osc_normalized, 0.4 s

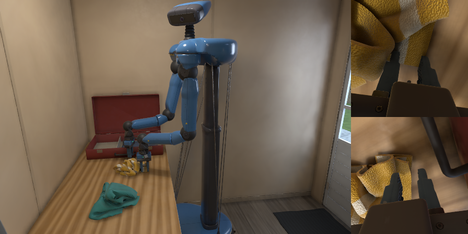R 463 -84 60, 0 0 -100, -28 -96 0, 26. L 357 81 19, -1 1 -100, -100 0 1, 30. Base. Camera 298 1511 785, -11 -96 -27, -99 12 -2

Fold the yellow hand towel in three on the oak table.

[0.000, 0.000, 0.000, 0.000, 0.000, 0.000, 0.44, 0.002, 0.000, -0.026, 0.000, 0.000, 0.000, 0.36, 0.000, 0.000, 0.000]
